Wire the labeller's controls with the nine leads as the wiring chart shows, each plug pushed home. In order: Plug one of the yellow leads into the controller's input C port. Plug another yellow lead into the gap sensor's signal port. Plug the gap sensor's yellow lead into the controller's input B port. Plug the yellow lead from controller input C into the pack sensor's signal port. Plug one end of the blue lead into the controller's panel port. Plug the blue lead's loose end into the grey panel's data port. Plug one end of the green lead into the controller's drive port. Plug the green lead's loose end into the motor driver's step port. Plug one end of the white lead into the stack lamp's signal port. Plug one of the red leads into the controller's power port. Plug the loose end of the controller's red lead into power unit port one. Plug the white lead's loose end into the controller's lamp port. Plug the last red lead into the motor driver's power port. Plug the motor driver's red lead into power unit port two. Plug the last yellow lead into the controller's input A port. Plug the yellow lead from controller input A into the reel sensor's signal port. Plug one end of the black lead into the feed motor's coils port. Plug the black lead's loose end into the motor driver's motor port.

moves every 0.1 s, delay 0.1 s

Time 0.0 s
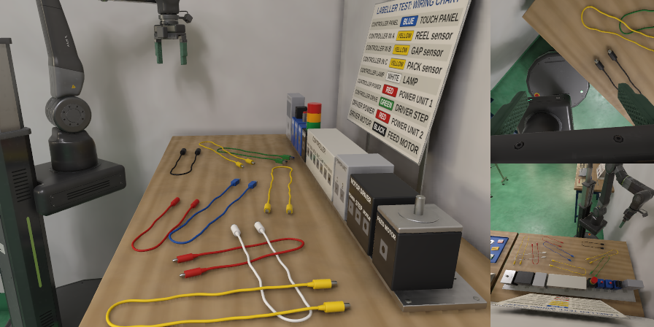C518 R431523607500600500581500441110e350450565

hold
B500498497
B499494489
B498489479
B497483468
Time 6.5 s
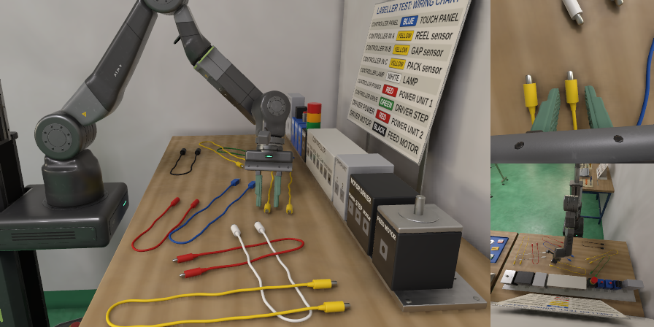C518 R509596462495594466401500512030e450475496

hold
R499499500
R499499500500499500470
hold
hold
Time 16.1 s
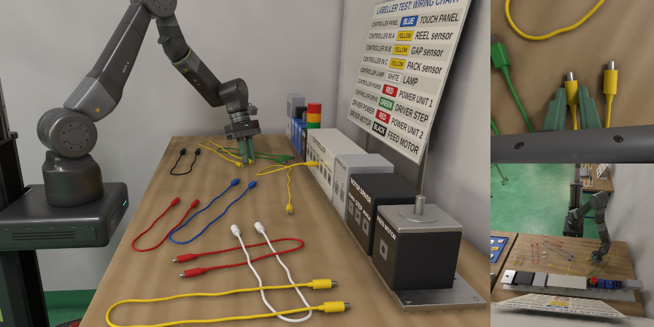C518 R500597555520594472419500442014e433475541

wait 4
R499499498
hold
hold
hold
R499495499
R500490500500499500500
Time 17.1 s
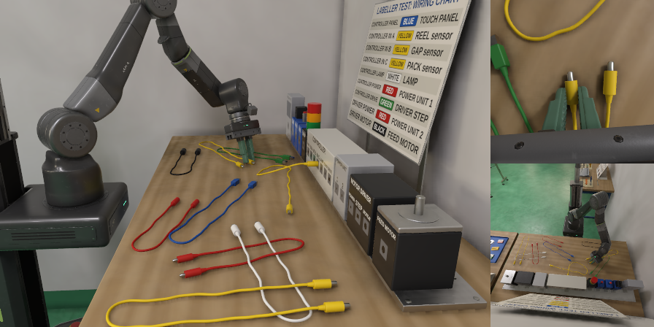C518 R500597554520594472419500442013e433475541

R501482503501496500500
R504474508501492500500
R508466516500486500500
R512463524500481500500
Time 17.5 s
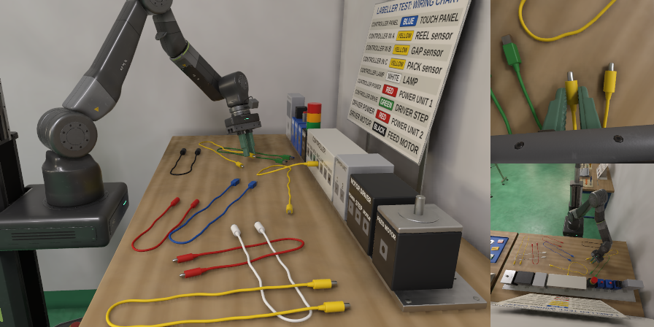C518 R501591556522594474423500437013e430472539

R517466535500475501500
R521474544500471501500
R524484551501469500500
R526492555501468500500
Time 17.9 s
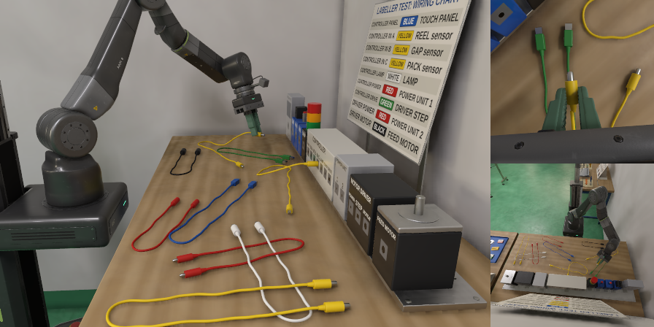C518 R506578568527594481444499417013e427470539

R526497554501470500500
R526501550501473500500
R525507539501478500500
R524512527500484500500
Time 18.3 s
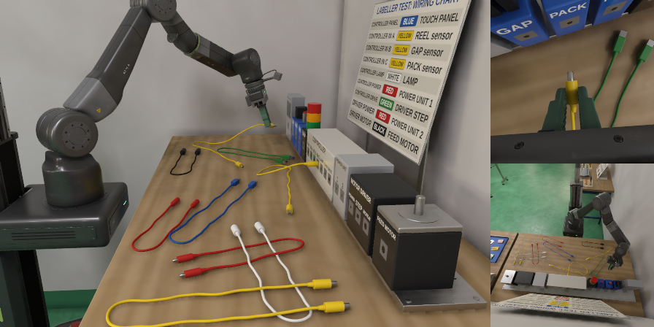C518 R518576594532595496490500400013e432479548

R520515515500491500500
R516515506
R510510501
R505505499
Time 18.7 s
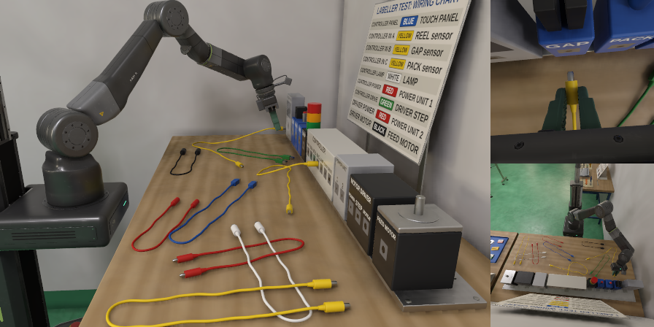C518 R527582602532595501506499400013e439488554

R501501499
hold
hold
hold
R502500499
